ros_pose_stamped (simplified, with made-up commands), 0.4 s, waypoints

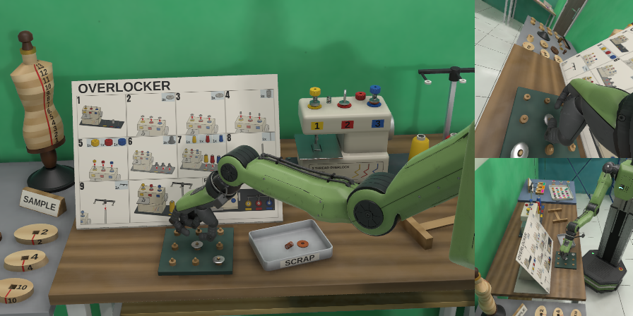R 696 -76 37, 0 0 -100, 98 18 0, 12, tips 18 28 106, 17 66 108, 7 43 74, -10 40 66. Base. Camera -72 757 856, 54 -69 -48, -80 -60 -3
pose: {position: {x: 0.6964, y: -0.0757, z: 0.0372}, orientation: {x: -0.639, y: -0.769, z: -0.001, w: 0.001}}
gripper: {position: 0.0118}
thumb: {thumb_x: 0.0175, thumb_y: 0.0280, thumb_z: 0.1062}
index: {index_x: 0.0173, index_y: 0.0661, index_z: 0.1081}
middle: {middle_x: 0.0065, middle_y: 0.0434, middle_z: 0.0740}
ring: {ring_x: -0.0100, ring_y: 0.0404, ring_z: 0.0662}
base: {forward: 0.0000, left: 0.0000, turn_left: 0.000}

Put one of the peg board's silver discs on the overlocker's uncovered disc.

pose: {position: {x: 0.6945, y: -0.0796, z: 0.0147}, orientation: {x: -0.643, y: -0.766, z: 0.000, w: 0.001}}
gripper: {position: 0.0208}
thumb: {thumb_x: 0.0165, thumb_y: 0.0220, thumb_z: 0.1062}
index: {index_x: 0.0163, index_y: 0.0721, index_z: 0.1071}
middle: {middle_x: 0.0065, middle_y: 0.0435, middle_z: 0.0742}
ring: {ring_x: -0.0100, ring_y: 0.0404, ring_z: 0.0663}
